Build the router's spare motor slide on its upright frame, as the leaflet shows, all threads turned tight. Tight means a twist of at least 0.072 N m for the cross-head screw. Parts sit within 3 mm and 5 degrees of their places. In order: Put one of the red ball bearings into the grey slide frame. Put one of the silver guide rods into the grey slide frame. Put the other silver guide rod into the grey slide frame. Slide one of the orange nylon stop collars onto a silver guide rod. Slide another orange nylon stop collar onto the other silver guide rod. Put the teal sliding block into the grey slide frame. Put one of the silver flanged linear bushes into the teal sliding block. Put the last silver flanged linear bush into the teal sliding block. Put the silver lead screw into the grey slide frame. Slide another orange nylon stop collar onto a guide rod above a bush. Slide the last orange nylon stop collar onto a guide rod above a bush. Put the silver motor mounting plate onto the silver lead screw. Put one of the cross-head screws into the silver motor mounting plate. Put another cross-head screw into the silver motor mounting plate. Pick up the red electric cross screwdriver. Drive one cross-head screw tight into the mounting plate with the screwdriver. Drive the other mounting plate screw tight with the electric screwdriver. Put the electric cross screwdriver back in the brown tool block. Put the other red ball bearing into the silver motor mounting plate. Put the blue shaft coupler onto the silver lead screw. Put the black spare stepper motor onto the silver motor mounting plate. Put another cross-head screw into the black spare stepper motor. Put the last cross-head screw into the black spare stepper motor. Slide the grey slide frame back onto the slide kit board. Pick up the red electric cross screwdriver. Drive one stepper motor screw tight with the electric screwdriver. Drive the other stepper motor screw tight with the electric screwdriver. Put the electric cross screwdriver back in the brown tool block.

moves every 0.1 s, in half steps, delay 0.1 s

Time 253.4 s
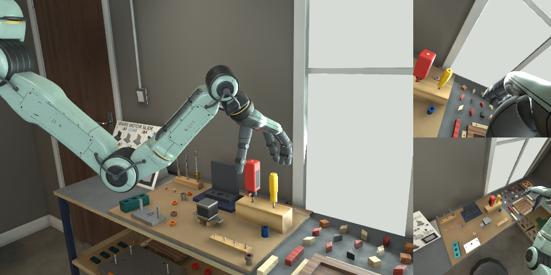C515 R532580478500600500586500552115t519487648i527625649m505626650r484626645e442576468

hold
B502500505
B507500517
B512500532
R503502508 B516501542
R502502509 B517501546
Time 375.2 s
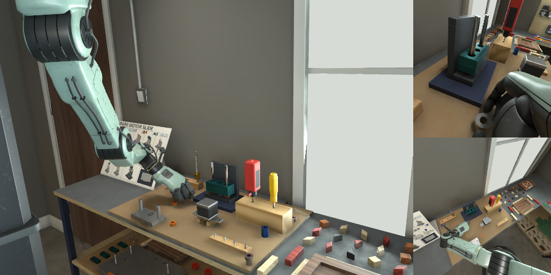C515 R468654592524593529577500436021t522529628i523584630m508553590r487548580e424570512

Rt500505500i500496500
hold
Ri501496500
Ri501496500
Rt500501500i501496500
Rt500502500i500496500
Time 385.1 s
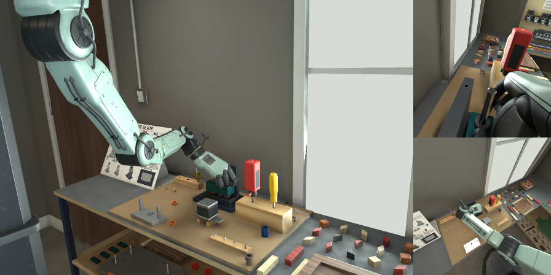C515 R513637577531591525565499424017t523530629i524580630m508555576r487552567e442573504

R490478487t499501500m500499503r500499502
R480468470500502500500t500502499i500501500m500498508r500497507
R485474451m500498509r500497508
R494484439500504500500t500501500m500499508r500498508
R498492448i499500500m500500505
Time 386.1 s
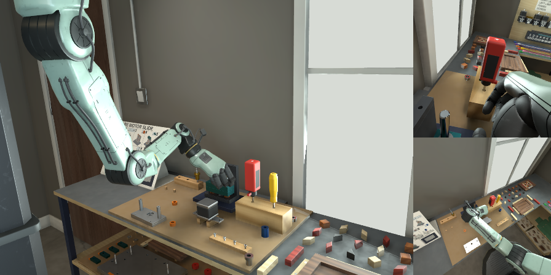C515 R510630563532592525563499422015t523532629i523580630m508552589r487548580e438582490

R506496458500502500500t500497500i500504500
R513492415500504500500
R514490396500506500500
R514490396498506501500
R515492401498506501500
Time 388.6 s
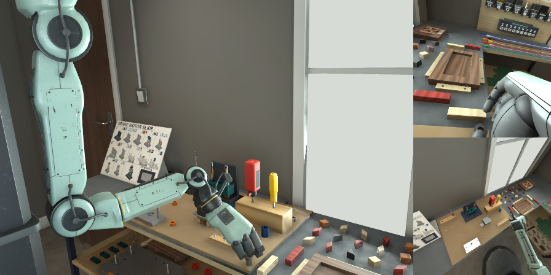C515 R523646475532593519551500414020t523529629i523584630m508552589r487548580e413592443

R496526498
R496528498
R497522500
R500518500
R500518500
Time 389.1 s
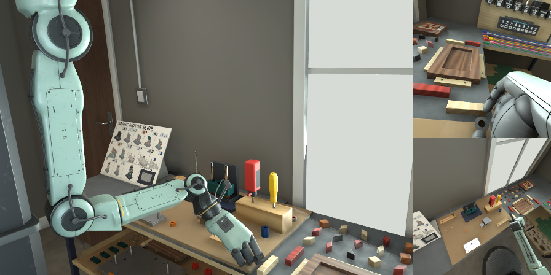C515 R523652475532593519551500414020t523529629i523584630m508552589r487548580e413592443

hold
hold
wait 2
Rt500504500i500497500
Rt500505500i500495500
hold
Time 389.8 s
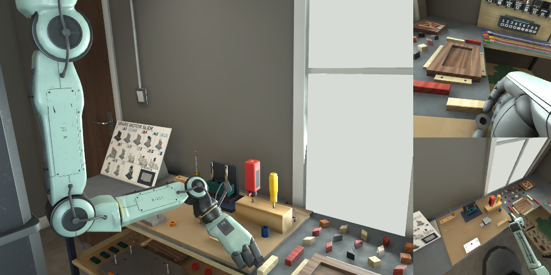C515 R523654475532593519551500414019t523530629i523584630m508552589r487548580e413592443

Ri500495500
Ri501495501
Rt500502500
Rt500503500i501495500
Rt500499500i500499500
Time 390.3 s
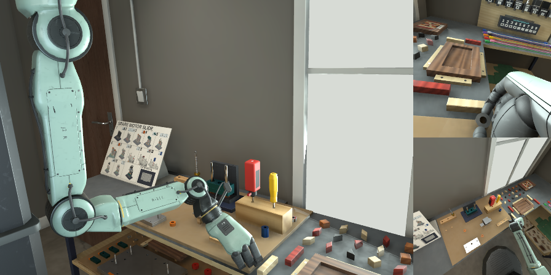C515 R523654475532593519551500414010t523535629i524576631m508552589r487548580e413592443

Rt500500499i500497499m500500499r500500499
Rt500503498i500496497m500500497r500500497
Rt500506498i501495497m500500496r500500496
Rm500500496r500500496
R500500500t500506498i501494498m500500496r500500497
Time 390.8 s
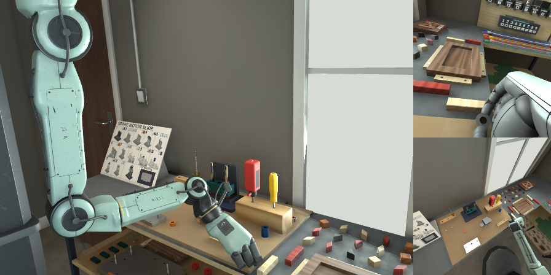C515 R523654475532593519551500414009t523535628i524574630m508552587r487548577e413592443

Rm500500496r500500497
Rm500500496r500500497
Rm500500496r500501497
Rm500500496r500501497
R500498500
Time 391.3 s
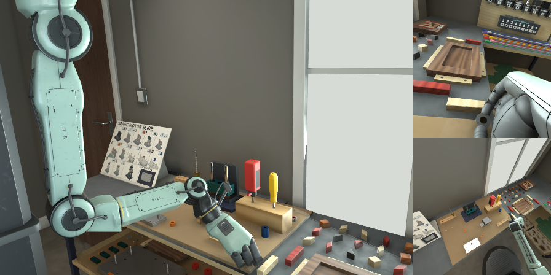C515 R523654475532593519551500414008t522536628i524574630m508552580r487549572e413592443

R500492500m500501498r500501497
R500476503
R499452506t501505498m500502498r500501498
R495440526
R489444561500498500500
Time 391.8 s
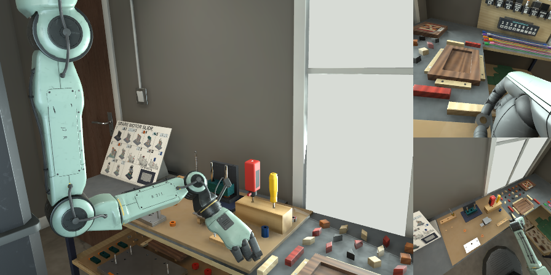C515 R522646476532593519551500414009t522536628i524574631m508554576r487551567e414592443

R484452588
R481460597500498500500
R482466599
R482466599501496502500
R482466599
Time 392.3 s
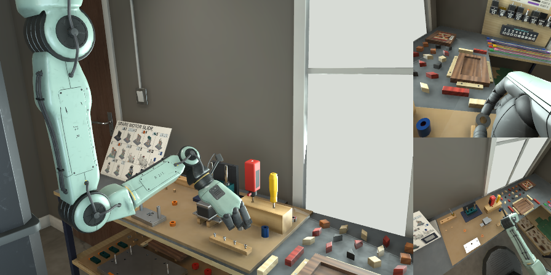C515 R518635498533592519552499414009t523536628i524574631m508554575r487551567e422592448

R482466599
R481464600500498503500
R481464600500496503500
R482466599
R482466599
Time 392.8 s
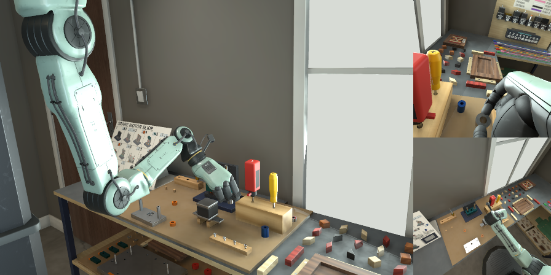C515 R512625528532593519554499416009t523536628i524574631m508554575r487551567e433590469

R482464599501496502500
R481464597
R481466597
R481464597
R481464597500496500500
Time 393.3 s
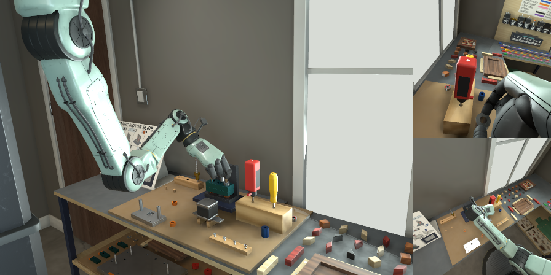C515 R507616552531593520555499417009t523536628i524574631m508554575r487551567e437583487

R481464597
R480464596
R480464596503498500500
R484474585503496500500
R487488562
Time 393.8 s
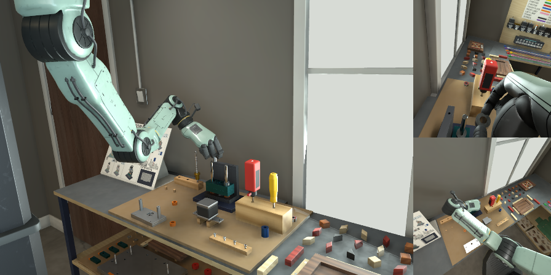C515 R502606579531593520557499418009t523536628i524574631m508554575r487551567e439570510

R491500537501498502500
R496504515
R501504502
R502502499
hold
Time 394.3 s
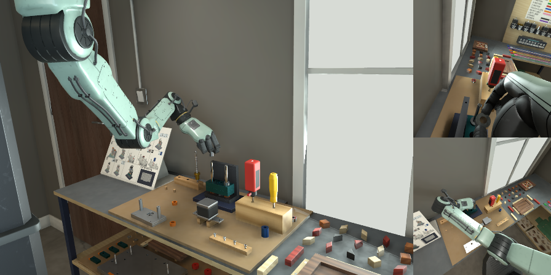C515 R500606589530593521558500418009t523536628i524574631m508554575r487551567e439563517

hold
R497510500502500499500
R497520500
R496524501502500499500
R496520501
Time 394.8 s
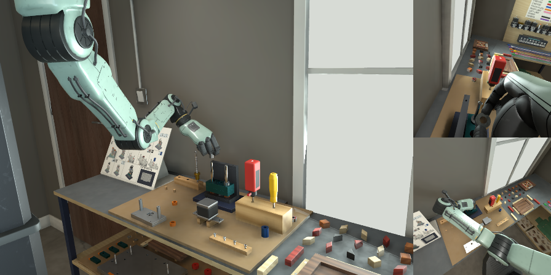C515 R499609589531592522558500418009t523536628i524574631m508554575r487551567e439564516

R497516500502500499500
R500512500
R499508498
R499506498
R500504500
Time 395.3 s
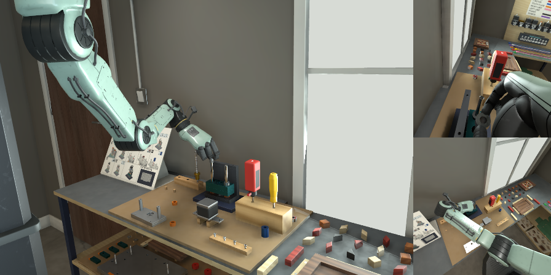C515 R499612589532592523558500418009t523536628i524574631m508554575r487551567e438565516

R502504499
hold
hold
hold
R500522500
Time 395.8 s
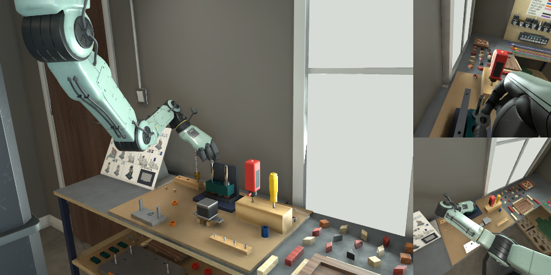C515 R499613589532592523558500418009t523536628i524574631m508554575r487551567e438565516

R500546500
R500554500
R500550500
R499550498
R499548498
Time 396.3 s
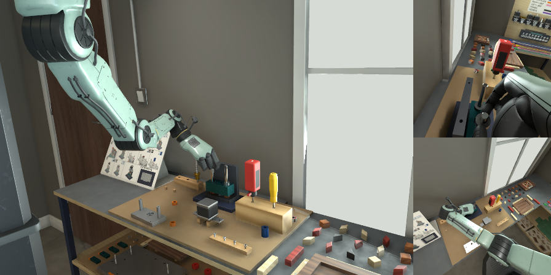C515 R499626589532592522558500418009t523536628i524574631m508554575r487551567e439564516

R500532500
R500516500
R502506499
hold
hold
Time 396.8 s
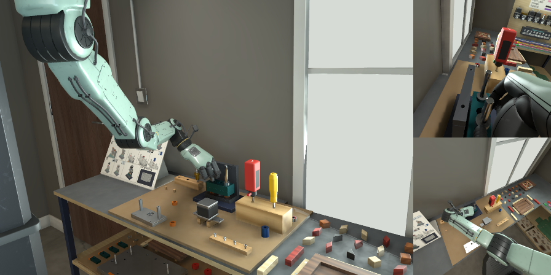C515 R499632589532592523558500418009t523536628i524574631m508554575r487551567e439563517

hold
R498500501502500499500
R498502501502500496500
R498504501
R500504500
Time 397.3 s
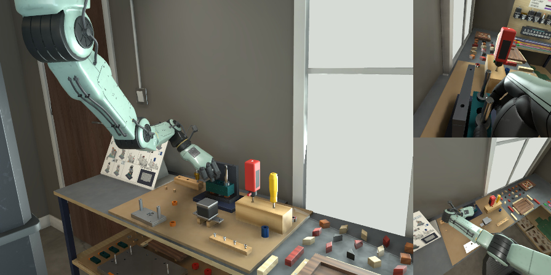C515 R499633589533591523558500418009t523536628i524574631m508554575r487551567e438563517

R500502500
R500504500
hold
hold
hold
R500504497
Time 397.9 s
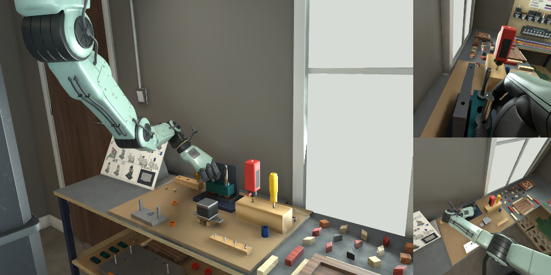C515 R499634589533591524558500418009t523536628i524574631m508554575r487551567e438563517

R500508497
R500510500
R500508500
R500508500
R500508500
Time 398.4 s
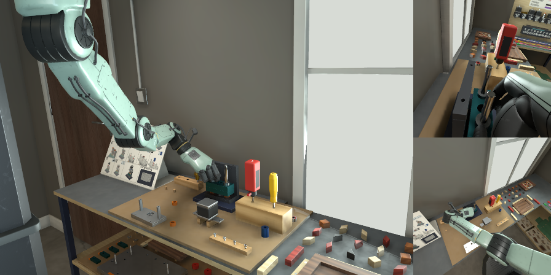C515 R499636589533591523558500418009t523536628i524574631m508554575r487551567e439563518

R500504500
hold
hold
Rt500503499i501497499
Rt499500500i500499500
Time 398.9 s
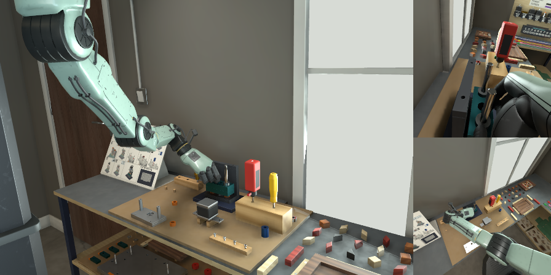C515 R499637589533591524558500418009t523536628i524574631m508554575r487551567e439562518

Rt500499500i500501500
hold
Rt500499500i500501500
Rt500498500
Rt500495501i499504499
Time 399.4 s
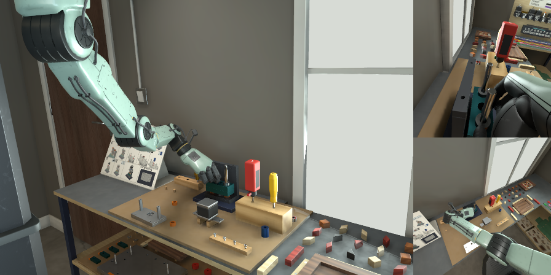C515 R499637589533591524558500418012t523534629i524576631m508554575r487551567e439562518

Rt500495500i499504499
Rt500497500
hold
Ri500499501
Rt500501500
Ri500499500
hold
Rt500501500
R500498500t500501500
R500492500t500501500
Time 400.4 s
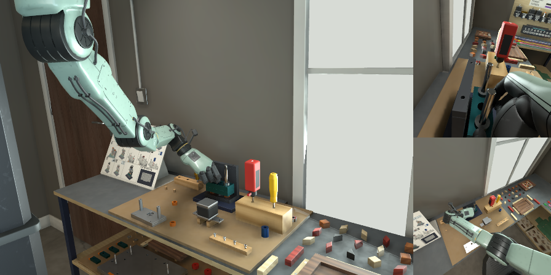C515 R499637589533591524558500418016t523531629i523579630m508554575r487551567e439562518

R500478500498496501500i500502500m500499505r500499505
R502460499497490502500m500499507r500499506
R503446500496484505500m500500507r500499506
R503438500493476508500m500500507r500499507
R503434500492470509500m500499506r500499506
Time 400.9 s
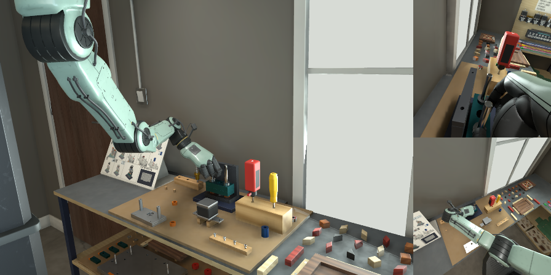C515 R499627589528593524565500424016t523532629i523581630m508554583r487549574e438568512

R502436503490468510500m500499505
R499450506490474507500r500500502
R501474504
Rm500500501
R500500500500500500500
